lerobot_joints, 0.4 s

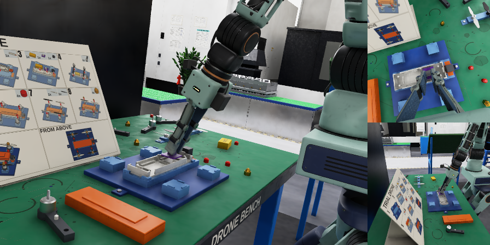R joints -70 17 -30 141 -44 10 87, 364 199 74, 39 -1 -92, -3 -100 0, 15. Torso joints 343. Base. Camera -10 855 287, 47 -86 -21, -85 -50 13
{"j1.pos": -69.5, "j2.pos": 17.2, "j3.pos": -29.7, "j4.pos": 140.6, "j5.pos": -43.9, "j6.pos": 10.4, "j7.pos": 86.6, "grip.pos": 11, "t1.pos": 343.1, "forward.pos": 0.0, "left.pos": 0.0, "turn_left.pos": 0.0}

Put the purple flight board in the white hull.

{"j1.pos": -71.6, "j2.pos": 19.3, "j3.pos": -31.7, "j4.pos": 140.6, "j5.pos": -44.9, "j6.pos": 9.0, "j7.pos": 88.9, "grip.pos": 6, "t1.pos": 343.1, "forward.pos": -0.1, "left.pos": -0.2, "turn_left.pos": 0.0}
